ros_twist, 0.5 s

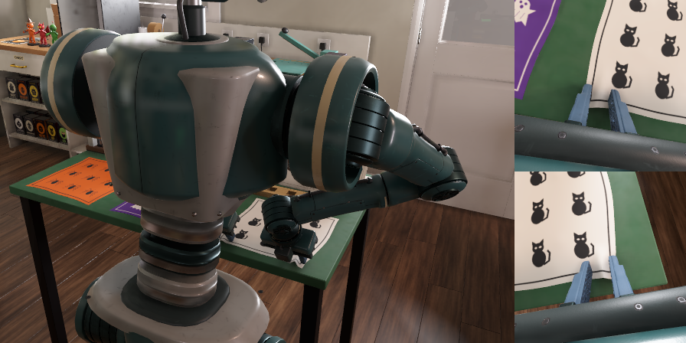R 306 -81 17, 57 0 -82, 1 -100 1, 26. L 309 109 17, 59 2 -81, 1 -100 -1, 25. Base. Camera -526 -364 634, 82 38 -42, 43 -90 2

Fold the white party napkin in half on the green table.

right_twist: {linear: {x: 0.001, y: 0.010, z: 0.000}, angular: {x: 0.00, y: -0.01, z: 0.00}}
right_gripper: {position: 0.012}
left_twist: {linear: {x: 0.001, y: -0.010, z: 0.000}, angular: {x: -0.02, y: 0.00, z: 0.00}}
left_gripper: {position: 0.012}
cmd_vel: {linear: {x: 0.000, y: 0.000}, angular: {z: 0.000}}
